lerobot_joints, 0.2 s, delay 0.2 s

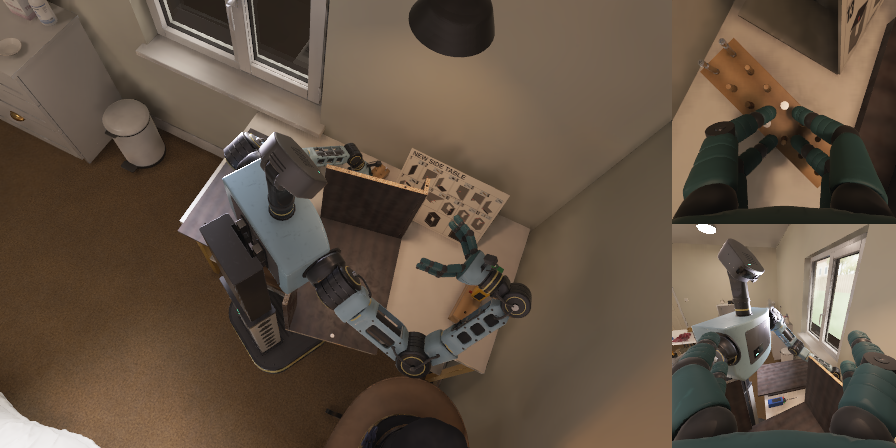R joints 30 62 15 97 -15 102 -132, 315 -301 1479, -28 96 0, 96 28 -1, 112, tips 18 -73 127, 19 73 127, -19 73 127, -19 -73 127. L joints 30 13 -31 47 38 -48 65, 573 183 809, 34 -22 -91, -54 -84 0, 15, tips 18 16 131, 19 -16 131, -19 -15 131, -19 16 131. Torso joints 873. Base. Camera -177 -432 2448, 29 29 -91, 82 -57 8
{"right_j1.pos": 30.1, "right_j2.pos": 61.8, "right_j3.pos": 15.1, "right_j4.pos": 96.9, "right_j5.pos": -15.3, "right_j6.pos": 102.1, "right_j7.pos": -131.7, "right_grip.pos": 100, "right_thumb_x.pos": 18.4, "right_thumb_y.pos": -73.1, "right_thumb_z.pos": 126.7, "right_index_x.pos": 18.6, "right_index_y.pos": 73.0, "right_index_z.pos": 126.9, "right_middle_x.pos": -18.6, "right_middle_y.pos": 72.7, "right_middle_z.pos": 126.9, "right_ring_x.pos": -18.6, "right_ring_y.pos": -73.1, "right_ring_z.pos": 127.0, "left_j1.pos": 29.6, "left_j2.pos": 13.3, "left_j3.pos": -31.3, "left_j4.pos": 47.1, "left_j5.pos": 38.0, "left_j6.pos": -47.7, "left_j7.pos": 64.5, "left_grip.pos": 14, "left_thumb_x.pos": 18.2, "left_thumb_y.pos": 15.6, "left_thumb_z.pos": 130.7, "left_index_x.pos": 18.6, "left_index_y.pos": -15.8, "left_index_z.pos": 130.7, "left_middle_x.pos": -18.6, "left_middle_y.pos": -14.8, "left_middle_z.pos": 130.9, "left_ring_x.pos": -18.6, "left_ring_y.pos": 15.5, "left_ring_z.pos": 130.8, "t1.pos": 873.4, "forward.pos": 0.0, "left.pos": 0.0, "turn_left.pos": 0.0}

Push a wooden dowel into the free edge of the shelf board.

{"right_j1.pos": 30.1, "right_j2.pos": 61.8, "right_j3.pos": 15.1, "right_j4.pos": 96.9, "right_j5.pos": -15.2, "right_j6.pos": 102.1, "right_j7.pos": -131.7, "right_grip.pos": 100, "right_thumb_x.pos": 18.4, "right_thumb_y.pos": -74.0, "right_thumb_z.pos": 126.0, "right_index_x.pos": 18.6, "right_index_y.pos": 73.3, "right_index_z.pos": 126.8, "right_middle_x.pos": -18.6, "right_middle_y.pos": 72.8, "right_middle_z.pos": 126.8, "right_ring_x.pos": -18.6, "right_ring_y.pos": -73.4, "right_ring_z.pos": 126.7, "left_j1.pos": 29.5, "left_j2.pos": 13.3, "left_j3.pos": -31.3, "left_j4.pos": 47.3, "left_j5.pos": 38.0, "left_j6.pos": -47.8, "left_j7.pos": 64.7, "left_grip.pos": 5, "left_thumb_x.pos": 18.2, "left_thumb_y.pos": 10.1, "left_thumb_z.pos": 130.7, "left_index_x.pos": 18.6, "left_index_y.pos": -10.8, "left_index_z.pos": 130.7, "left_middle_x.pos": -18.6, "left_middle_y.pos": -8.9, "left_middle_z.pos": 131.0, "left_ring_x.pos": -18.6, "left_ring_y.pos": 10.3, "left_ring_z.pos": 130.9, "t1.pos": 873.4, "forward.pos": 0.2, "left.pos": -0.1, "turn_left.pos": 0.0}
